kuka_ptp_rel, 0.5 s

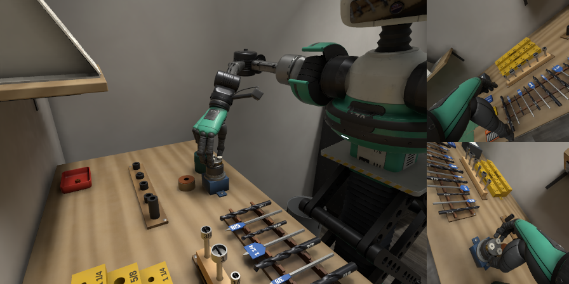R joints 123 77 -117 131 76 -51 29, 438 -189 957, -1 0 -100, 86 51 0, 41, tips 15 19 125, 24 75 125, 6 74 126, -10 43 56, -22 41 51. L joints 59 105 -25 133 94 -73 37, 392 324 1103, 0 0 -100, -100 0 0, 96, tips 15 12 123, 21 -106 124, 4 -106 125, -13 -107 122, -28 -104 102. Torso joints 236. Base. Camera 711 364 1247, -41 -84 -37, -89 45 -2

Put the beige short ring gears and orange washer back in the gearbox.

R: PTP_REL {A1 -1.38, A2 -3.85, A3 5.27, A4 -16.21, A5 24.89, A6 -1.04, A7 -35.74}
R: GRIP(61.5)
R: SET_thumb({thumb_x -0.1, thumb_y -6.7, thumb_z 0.0})
R: SET_index({index_x 0.0, index_y 7.2, index_z 0.1})
R: SET_middle({middle_x 0.0, middle_y 8.3, middle_z 0.1})
R: SET_ring({ring_x 0.1, ring_y -1.8, ring_z 6.0})
R: SET_little({little_x 0.0, little_y -0.8, little_z 5.2})
L: PTP_REL {A1 -0.21, A2 -0.34, A3 0.22, A4 -0.10, A5 -0.21, A6 -0.24, A7 0.10}
